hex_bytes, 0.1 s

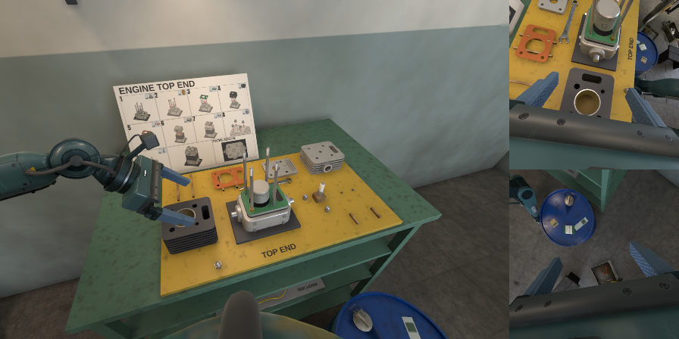R 693 327 221, -24 96 13, 46 0 89, 110. L -155 371 322, 65 73 21, 29 1 -96, 110. Base. Head -3 41. Camera 510, 0 66 75, 100 0 0

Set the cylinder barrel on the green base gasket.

80080080080080080000078F7FD80C7FD7F57FD00C800800800800800
